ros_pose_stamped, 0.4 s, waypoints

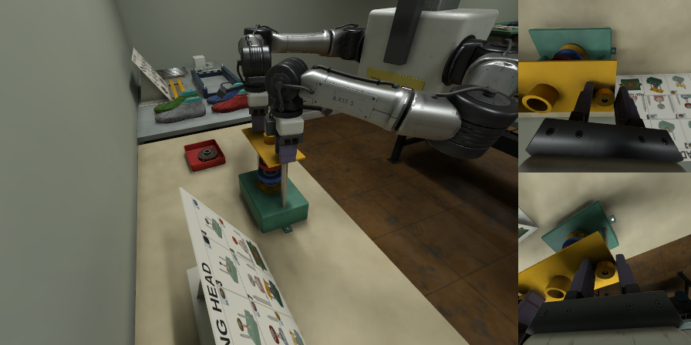R 563 -91 250, 0 0 -100, -46 -89 0, 36. L 595 85 250, 0 0 -100, 37 93 0, 36. Base. Camera 907 492 572, -40 -69 -60, -85 52 -4
right_pose: {position: {x: 0.5634, y: -0.0915, z: 0.2501}, orientation: {x: 0.971, y: -0.239, z: 0.000, w: 0.001}}
right_gripper: {position: 0.0362}
left_pose: {position: {x: 0.5952, y: 0.0849, z: 0.2503}, orientation: {x: 0.191, y: 0.982, z: 0.001, w: 0.000}}
left_gripper: {position: 0.0358}
base: {forward: 0.0000, left: 0.0000, turn_left: 0.000}

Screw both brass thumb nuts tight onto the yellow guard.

right_pose: {position: {x: 0.5633, y: -0.0913, z: 0.2500}, orientation: {x: 0.977, y: -0.215, z: 0.000, w: 0.001}}
right_gripper: {position: 0.0002}
left_pose: {position: {x: 0.5950, y: 0.0851, z: 0.2495}, orientation: {x: 0.168, y: 0.986, z: 0.000, w: -0.001}}
left_gripper: {position: 0.0000}
base: {forward: 0.0000, left: 0.0001, turn_left: 0.000}
